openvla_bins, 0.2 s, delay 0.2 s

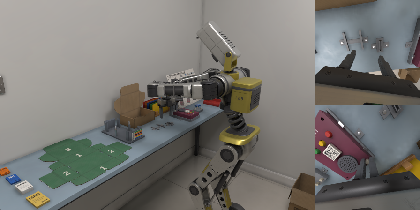R 134 36 1991, -1 95 31, -93 10 -34, 11. L 59 72 1804, -1 95 32, 86 -16 49, 66. Base. Camera 727, 0 -95 -32

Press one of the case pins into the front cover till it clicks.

128 122 126 128 128 128 0 128 128 128 128 128 128 153 128 128 128
